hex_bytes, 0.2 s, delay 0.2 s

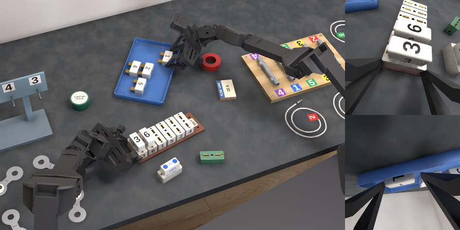R 30 1280 1273, -70 69 17, -22 1 -97, 66. L -72 1290 919, 58 72 39, 56 0 -83, 65. Camera 1309, 2 78 63, 100 -3 0

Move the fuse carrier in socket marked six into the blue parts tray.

7489C16B0761845B030038008008008008008001C4
